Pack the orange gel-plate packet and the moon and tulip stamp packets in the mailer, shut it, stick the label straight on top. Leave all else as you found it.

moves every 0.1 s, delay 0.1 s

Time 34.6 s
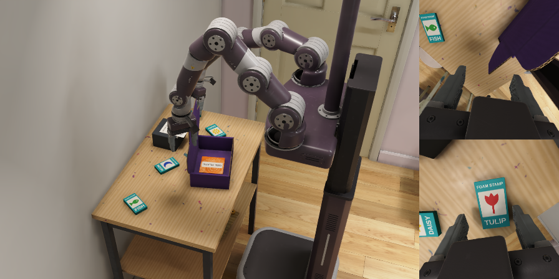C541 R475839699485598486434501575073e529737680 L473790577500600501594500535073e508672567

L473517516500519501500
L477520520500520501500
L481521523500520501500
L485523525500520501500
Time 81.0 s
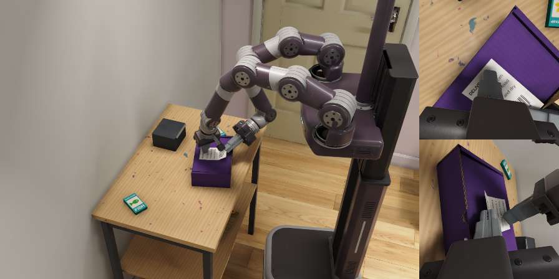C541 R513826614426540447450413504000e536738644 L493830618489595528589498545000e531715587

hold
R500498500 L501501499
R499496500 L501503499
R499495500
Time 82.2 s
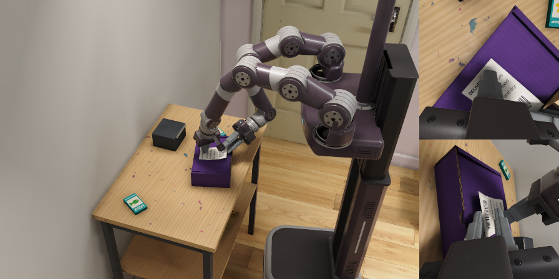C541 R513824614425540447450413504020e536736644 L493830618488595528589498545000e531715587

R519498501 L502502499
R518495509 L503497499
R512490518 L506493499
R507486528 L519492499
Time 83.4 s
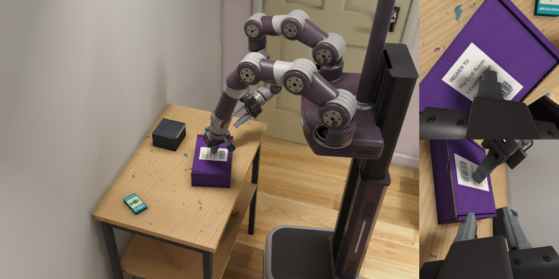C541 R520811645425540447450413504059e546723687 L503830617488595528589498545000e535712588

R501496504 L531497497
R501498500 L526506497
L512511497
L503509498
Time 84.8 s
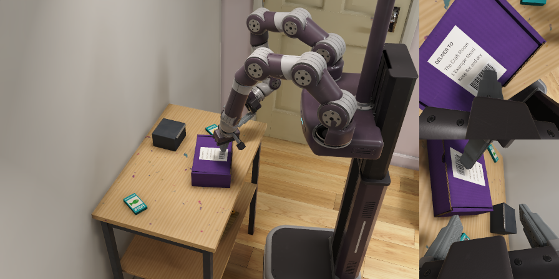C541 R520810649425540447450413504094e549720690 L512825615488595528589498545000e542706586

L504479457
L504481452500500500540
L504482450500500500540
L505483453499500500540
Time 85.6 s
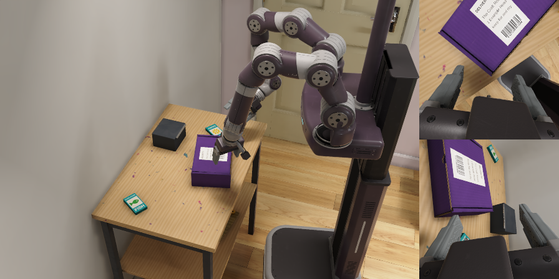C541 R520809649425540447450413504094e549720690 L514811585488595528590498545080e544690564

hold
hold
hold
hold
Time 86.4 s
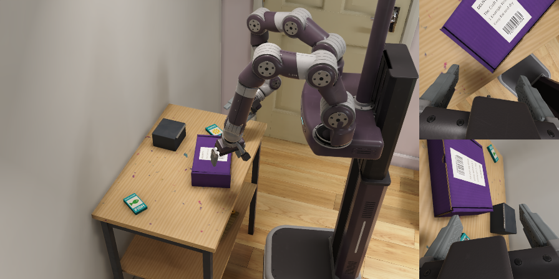C541 R520810649425540447450413504094e549720690 L514811583488595528590498545094e544690563

hold
hold
hold
hold
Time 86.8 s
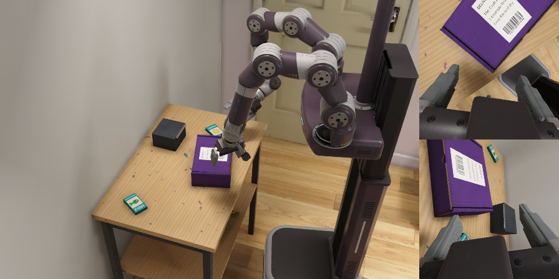C541 R520810649425540447450413504094e549720690 L514811583488595528590498545094e544690563

done
